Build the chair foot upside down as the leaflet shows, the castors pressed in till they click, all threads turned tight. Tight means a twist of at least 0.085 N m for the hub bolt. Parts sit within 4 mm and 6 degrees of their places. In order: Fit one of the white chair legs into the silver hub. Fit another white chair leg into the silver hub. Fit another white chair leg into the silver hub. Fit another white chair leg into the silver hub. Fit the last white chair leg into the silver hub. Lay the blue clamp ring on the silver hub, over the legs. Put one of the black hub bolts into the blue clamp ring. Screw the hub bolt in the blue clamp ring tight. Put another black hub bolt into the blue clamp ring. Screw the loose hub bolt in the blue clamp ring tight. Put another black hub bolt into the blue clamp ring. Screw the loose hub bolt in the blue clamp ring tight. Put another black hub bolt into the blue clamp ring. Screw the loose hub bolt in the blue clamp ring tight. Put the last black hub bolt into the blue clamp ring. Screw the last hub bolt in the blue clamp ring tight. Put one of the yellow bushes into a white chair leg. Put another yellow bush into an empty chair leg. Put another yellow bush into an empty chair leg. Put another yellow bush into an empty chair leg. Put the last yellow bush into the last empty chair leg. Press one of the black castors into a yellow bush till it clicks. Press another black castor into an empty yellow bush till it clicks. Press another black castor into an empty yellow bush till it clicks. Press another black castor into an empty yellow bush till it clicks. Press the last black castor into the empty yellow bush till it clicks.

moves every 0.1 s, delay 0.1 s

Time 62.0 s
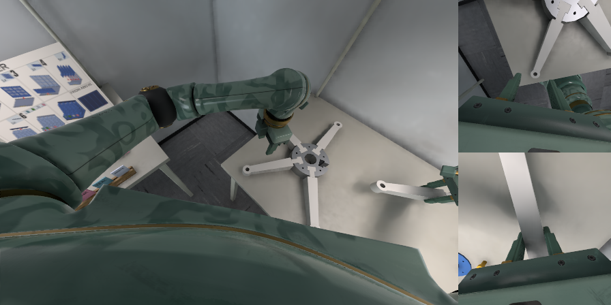C562 R673634281501600500517500598036e634552227 L529608315500600500529500404054e454565312

B484528541
B490519526
hold
hold
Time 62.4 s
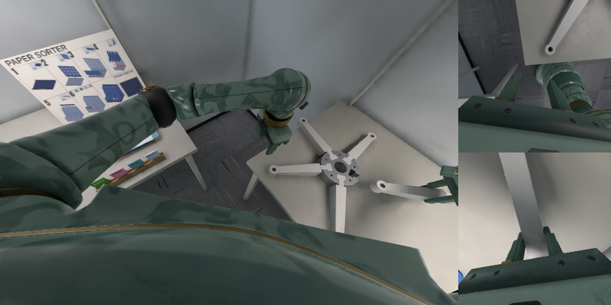C562 R673633281501600500517500598036e637552225 L529608315500600500529500404054e459565314

hold
hold
hold
R496498501500510500500
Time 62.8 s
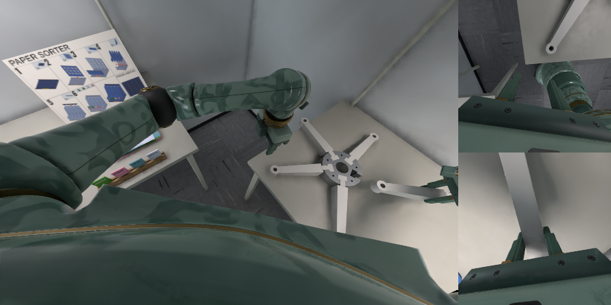C562 R673634281501600500517500598036e636552225 L529608315500600500529500404054e458565314

R493499502500521500500
R488499503500533500500
R484498504500542501500
R483498505500547501500
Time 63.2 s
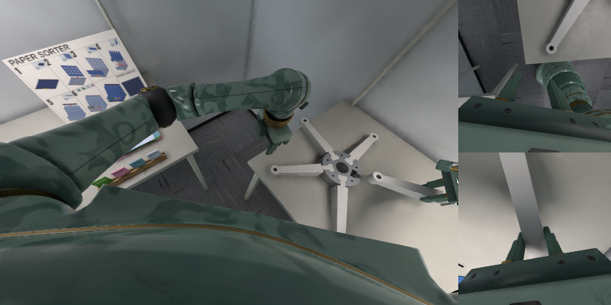C562 R670634282501600500544500590036e636551224 L529608315500600500529500404054e458565314

R483498505500549500500
R482499505500551500500
R481498506500551501500
R481498506500551501500
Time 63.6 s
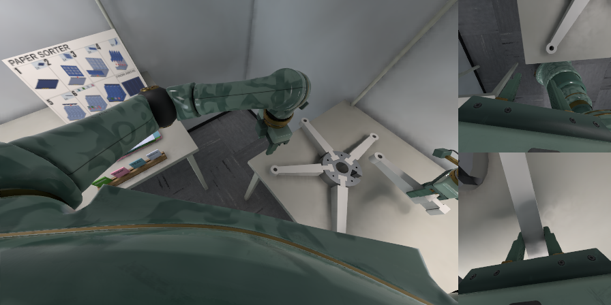C562 R662634285501600500595499530036e636550224 L529608315500600500529500404054e458565314

R482499506500550500500
R482499506501551500500
R482498506501551500500
R482498505500551501500
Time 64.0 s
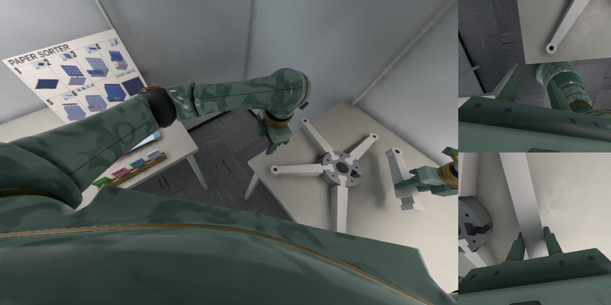C562 R656634287501600500594499467036e636549224 L529608315500600500529500404054e458565314

R482499505500550501500
R482499506501550500500
R482498506501551499500
R482498506500551500500
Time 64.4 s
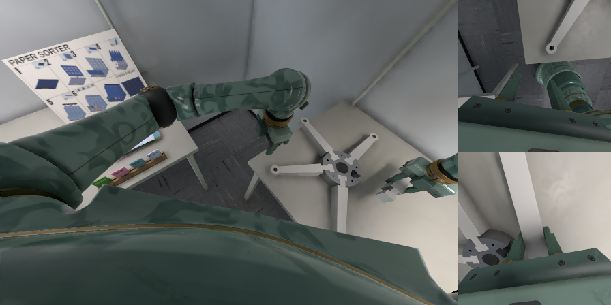C562 R649634289500600500548500413036e636549224 L529608315500600500529500404054e458565314

R482499506500549500500
R483499505500547500500
R485498505500544500500
R489498504500534500500
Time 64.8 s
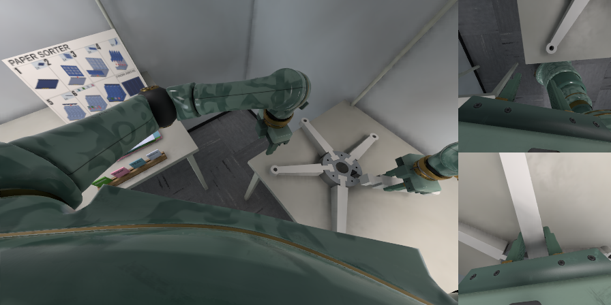C562 R640634292500600500470500405036e636551225 L529608315500600500529500404054e458565314

R492499502500522500500
R496499500500511499500
R499499500500504499500
hold
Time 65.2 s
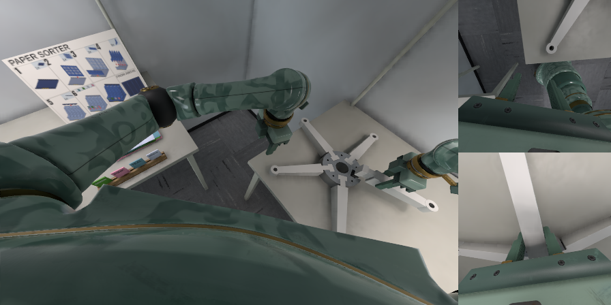C562 R638634293500600500445500417036e636551226 L529608315500600500529500404054e458565314

hold
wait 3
R499503500
R500508500499500499500
R500509500
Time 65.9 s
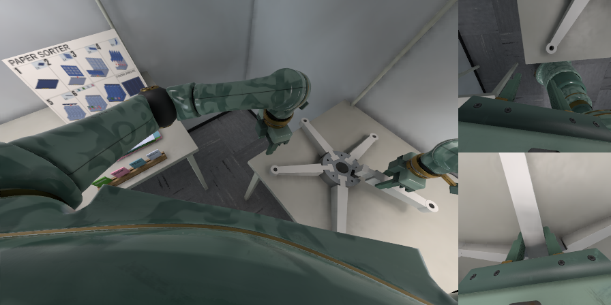C562 R638635293500600500444500417036e636552226 L529608315500600500529500404054e458565314

R500507500
R500506500
R500505500
R499503500
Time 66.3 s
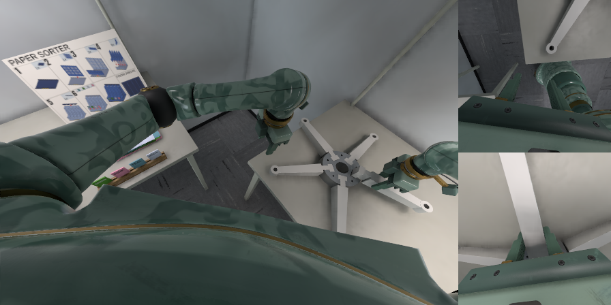C562 R638639293501600499444500417036e635554227 L529608315500600500529500404054e458565314

hold
hold
hold
R500506500
